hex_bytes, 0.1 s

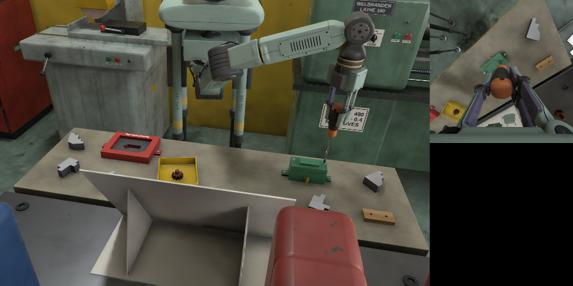R 359 465 892, -1 100 0, 66 0 -75, 31. Base. Camera 1594, 2 54 84, 100 -3 0

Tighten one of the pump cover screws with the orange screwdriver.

7FB7EF8017FF7FDAC6D16800800800
